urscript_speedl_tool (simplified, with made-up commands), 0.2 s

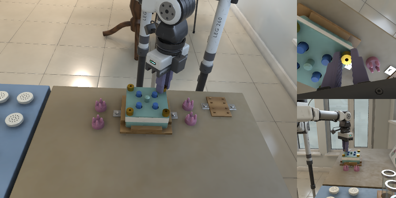R 74 420 491, 0 100 1, 68 -1 73, 16. Base. Camera 489, 6 69 72, 100 -8 0

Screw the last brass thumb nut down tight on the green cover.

speedl(in_tool([0.001, -0.002, 0.000, 0.00, 0.00, 2.21]), a=5)
rq_move(230)
set_base([0.000, 0.000, 0.00])
